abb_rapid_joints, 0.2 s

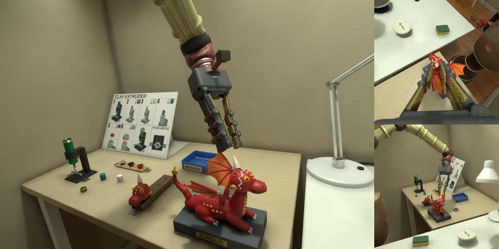R joints -22 42 14 79 -27 76 -45, 602 101 205, -25 -57 -79, -97 20 15, 22. Torso joints 253. Camera 276 -184 371, 58 77 -27, 77 -62 -11
MoveAbsJ [-21.9,42.5,13.6,78.6,-26.6,75.7,-45.4], vmax, fine, tool0;
g_MoveTo 22.2;
Set_torso [252.8];

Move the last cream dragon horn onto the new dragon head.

MoveAbsJ [-20.7,43.3,14.2,78.6,-25.7,74.7,-45.5], vmax, fine, tool0;
